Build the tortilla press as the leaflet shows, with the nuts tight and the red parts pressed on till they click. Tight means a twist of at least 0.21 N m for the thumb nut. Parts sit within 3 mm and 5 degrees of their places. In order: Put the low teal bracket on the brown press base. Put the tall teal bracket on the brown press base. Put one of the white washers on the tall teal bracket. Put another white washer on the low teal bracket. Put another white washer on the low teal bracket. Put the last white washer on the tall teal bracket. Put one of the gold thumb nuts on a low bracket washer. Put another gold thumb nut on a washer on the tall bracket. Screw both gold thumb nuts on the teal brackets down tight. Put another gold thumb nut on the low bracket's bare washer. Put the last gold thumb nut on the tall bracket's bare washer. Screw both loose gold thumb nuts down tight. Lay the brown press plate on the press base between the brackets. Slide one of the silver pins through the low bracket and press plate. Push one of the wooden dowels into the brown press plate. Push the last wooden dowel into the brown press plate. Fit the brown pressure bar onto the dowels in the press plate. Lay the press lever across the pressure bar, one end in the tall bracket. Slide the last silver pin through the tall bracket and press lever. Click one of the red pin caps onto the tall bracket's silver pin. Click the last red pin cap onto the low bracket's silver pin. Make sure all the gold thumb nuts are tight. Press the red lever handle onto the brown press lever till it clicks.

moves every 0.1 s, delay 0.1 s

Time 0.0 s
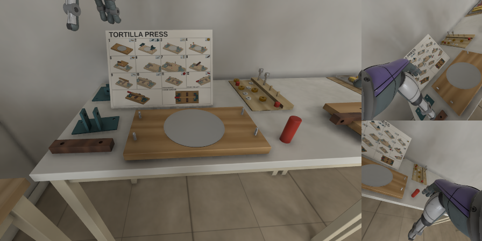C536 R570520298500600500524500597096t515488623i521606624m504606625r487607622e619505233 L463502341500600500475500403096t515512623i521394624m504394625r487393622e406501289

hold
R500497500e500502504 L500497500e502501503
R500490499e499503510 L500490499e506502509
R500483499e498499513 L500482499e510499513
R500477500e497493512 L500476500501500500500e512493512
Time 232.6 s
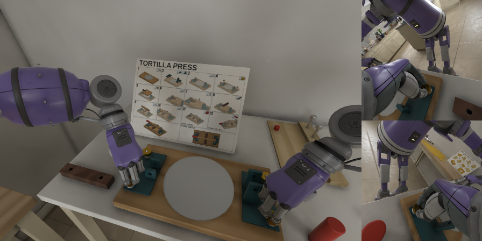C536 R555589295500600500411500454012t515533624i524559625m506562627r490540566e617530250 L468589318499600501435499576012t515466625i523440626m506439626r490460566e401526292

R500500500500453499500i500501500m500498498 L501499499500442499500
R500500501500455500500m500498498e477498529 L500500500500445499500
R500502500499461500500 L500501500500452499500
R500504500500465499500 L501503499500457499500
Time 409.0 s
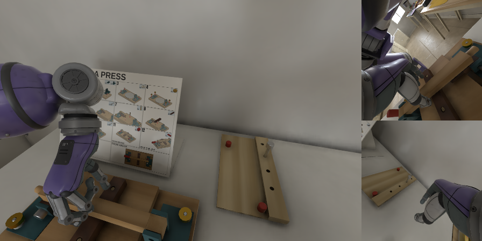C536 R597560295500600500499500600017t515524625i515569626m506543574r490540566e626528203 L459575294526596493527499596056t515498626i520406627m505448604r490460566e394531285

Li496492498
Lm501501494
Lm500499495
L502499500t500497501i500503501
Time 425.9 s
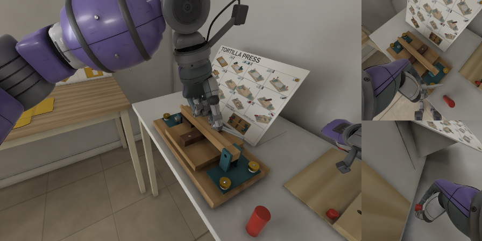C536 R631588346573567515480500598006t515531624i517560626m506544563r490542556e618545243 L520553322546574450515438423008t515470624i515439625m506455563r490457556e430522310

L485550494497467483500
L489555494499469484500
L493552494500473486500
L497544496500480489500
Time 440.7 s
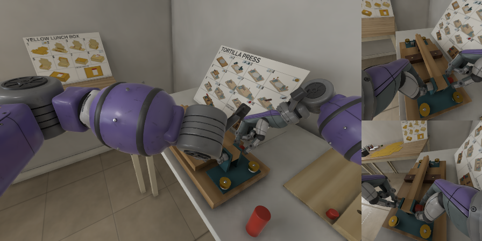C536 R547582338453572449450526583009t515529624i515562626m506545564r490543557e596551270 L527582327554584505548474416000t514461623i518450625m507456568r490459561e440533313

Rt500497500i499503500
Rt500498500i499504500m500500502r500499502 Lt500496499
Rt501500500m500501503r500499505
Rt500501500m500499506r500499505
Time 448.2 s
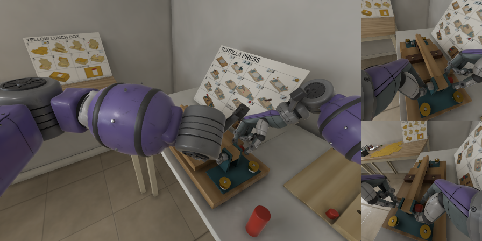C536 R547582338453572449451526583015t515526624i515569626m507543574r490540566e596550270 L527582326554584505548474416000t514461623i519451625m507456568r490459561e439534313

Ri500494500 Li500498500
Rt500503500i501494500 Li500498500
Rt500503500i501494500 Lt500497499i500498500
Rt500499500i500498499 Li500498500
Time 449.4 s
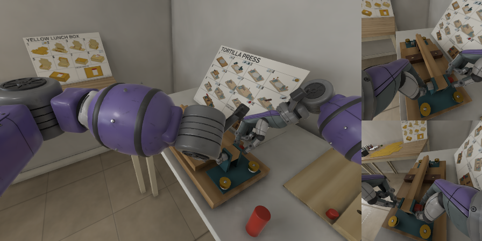C536 R547582338453572449451526583006t515530624i516560625m507544569r490541561e596550270 L527582326555584505548474416000t514461623i519451625m507456568r490459561e439534313

R503499501m500500497r500501497 Li500498500
Li500498500
Rm500500497r500501498 Li500498500
R502500501 Li500498500
Rm500501498r500501498 Li500498500
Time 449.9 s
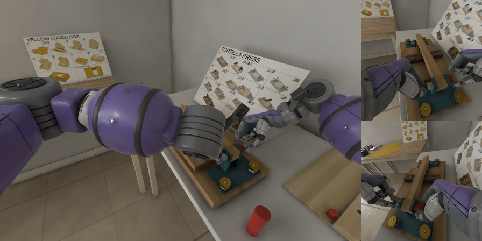C536 R548582338453572449451526583006t516530624i516560625m507544565r490542557e596550270 L527582326555584505548474416000t514461623i519451625m507456568r490459561e439534313

Rt500509497i501491497r500501499 L500499500i500498500
Rt500503499i500497499m500500501 L498495498i500498500e497493500
Rt500499500i500501500r500499501 L495489497i500498500
Rt500499500i500501500 L495481497i500498500
R502499501t500498500i500501500 L496475498i500498500
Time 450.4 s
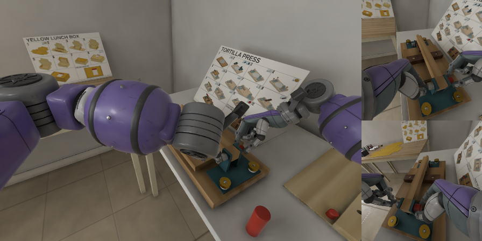C536 R548582338453572449451526583009t516529624i516562626m507544565r490542557e596550270 L526579325555584505548474416000t514461623i519451625m507456568r490459561e438530312

R503493501t500497500i500502500 L499474500i500498500
R503487502i500502500 L502478501i500498500
R504481503t500499500 L502487501i500498500
R505476503t500501500i500503500m500500502r500500502 L501496500
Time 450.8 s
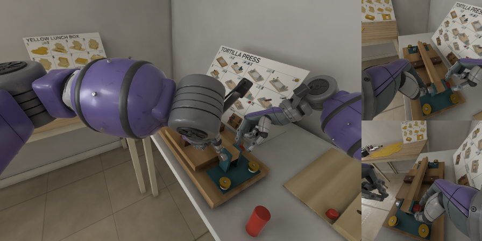C536 R549580339452572449451526583012t516527624i516564626m507544565r490541557e596549271 L525569325555584505548474416000t514461623i519451625m507456568r490459561e437526312

R503466502t499501500m500498504r500499505
R501456500t499500500i499502499m499500506r500499506
R499457499m499500506r500499506
R498466499i499500500m500500502r500500504e500481503
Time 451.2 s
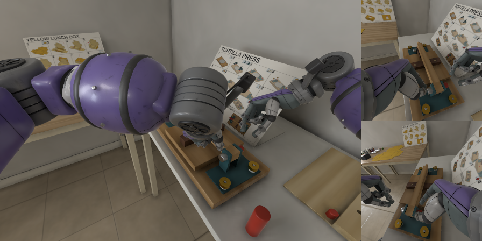C536 R550565339453572450451526583012t516527624i516567626m507543569r490540561e596542273 L525568325554584505548474416000t514461623i519451625m507456568r490459561e438526312

R498482499m500500502
R500494500m500500502r500500501
Rr500500501
Rm500501502
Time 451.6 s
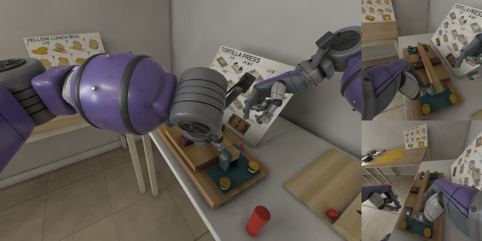C536 R550556339453572449451526583013t515527624i515567626m506543573r490540565e596537274 L525568325554584505548474416000t514461623i519451625m507456568r490459561e438526312

hold
Li500498500 B501502499
B503505498
B505509496
B508513495
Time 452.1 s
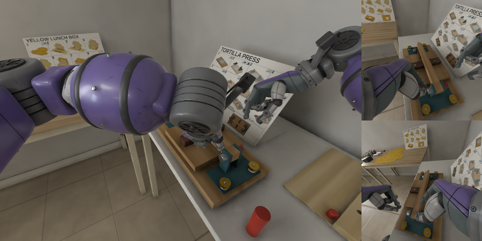C536 R550556339453572450451526583013t515527624i515567626m506544574r490540566e595537274 L525568325554584505548474416000t514461623i519451625m507456568r490459561e437526313

B510516494
B511519493
B513522491
B515525490
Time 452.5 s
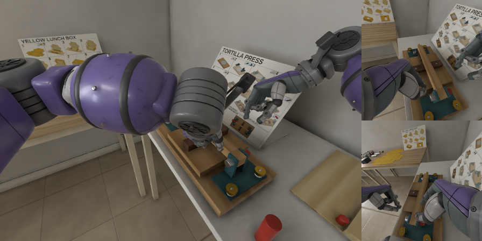C536 R550556339453572449451526583013t515527624i515567626m506544574r490540566e596537274 L525568325554584505548474416000t514461623i519451625m507456568r490459561e438526312

B517528489
B518530488
B519533487
B520535486
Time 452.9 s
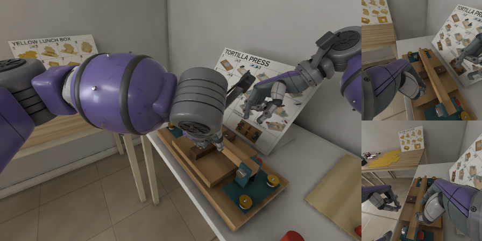C536 R550556339453572450451526583013t515527624i515567626m506544574r490540566e595537275 L525568325554584505548474416000t514461623i519451625m507456568r490459561e436526314

B521535486
B522536485
B523537485
B523538485
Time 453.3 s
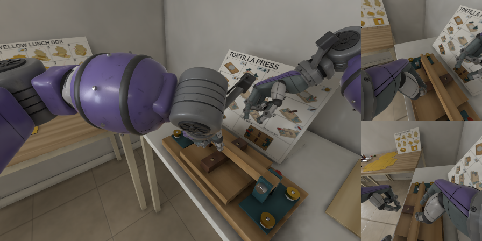C536 R550556339453572449451526583013t515527624i515567626m506544574r490540566e596537274 L525568325554584505548474416000t514461623i519451625m507456568r490459561e438526312

B523539485
B523538485
B522537485
B521536486
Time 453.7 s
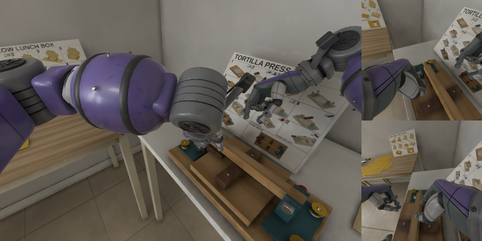C536 R550556339453572449451526583013t515527624i515567626m506544574r490540566e596537274 L525568325555584505548474416000t514461623i519451625m507456568r490459561e438526312

B521536486
B521534486
B520532487
B518530488
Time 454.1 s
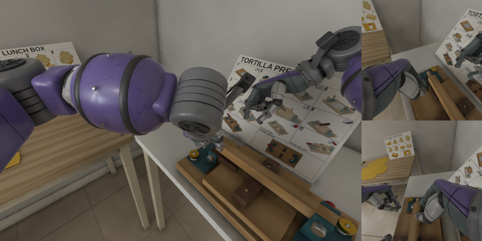C536 R550556339453572449451526583013t515527624i515567626m506544574r490540566e596537274 L525568325555584505548474416000t514461623i519451625m507456568r490459561e438526312

B516528489
Li500498500 B514525490
B513522491
B511519493
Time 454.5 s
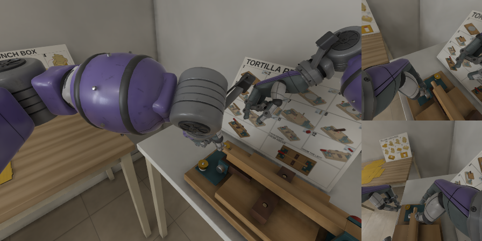C536 R550556339453572449451526583013t515527624i515567626m506544574r490540566e596537274 L525568325555584505548474416000t514461623i519451625m507456568r490459561e437526313

B509515494
B508512495
B505509497
B503505498
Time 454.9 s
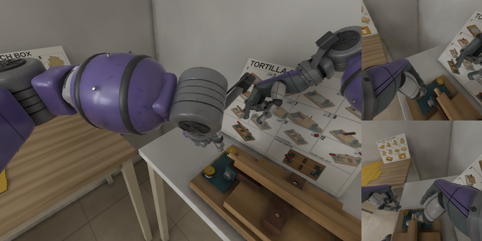C536 R550556339453572449451526583013t515527624i515567626m506544574r490540566e596537274 L525568325555584505548474416000t514461623i519451625m507456568r490459561e438526312

hold
hold
hold
hold
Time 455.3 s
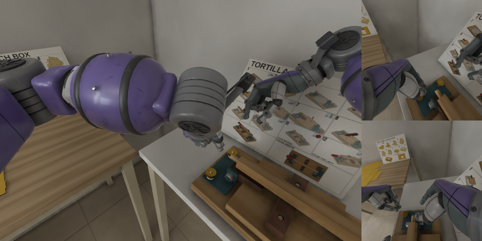C536 R550556339453572449451526583013t515527624i515567626m506544574r490540566e596537274 L525568325554584505548474416000t514461623i519451625m507456568r490459561e438526312

hold
R511501491502502497500t500496501i500503500
R524502480505505493500
R536500470507509489500t500497500
